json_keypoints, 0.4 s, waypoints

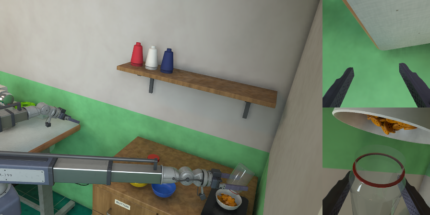R 533 -1054 932, 46 -88 -8, 87 47 -15, 75. L 732 25 819, 81 -17 -56, 21 98 0, 80. Camera -422 -1038 1598, 86 34 -39, 41 -90 11
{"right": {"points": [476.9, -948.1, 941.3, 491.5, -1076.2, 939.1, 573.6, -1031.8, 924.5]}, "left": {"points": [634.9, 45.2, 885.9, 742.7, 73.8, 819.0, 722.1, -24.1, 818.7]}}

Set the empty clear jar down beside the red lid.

{"right": {"points": [497.6, -941.6, 937.9, 525.0, -1065.4, 949.1, 584.8, -1027.2, 902.1]}, "left": {"points": [634.9, 45.5, 885.8, 742.8, 74.0, 819.0, 722.1, -23.9, 818.7]}}
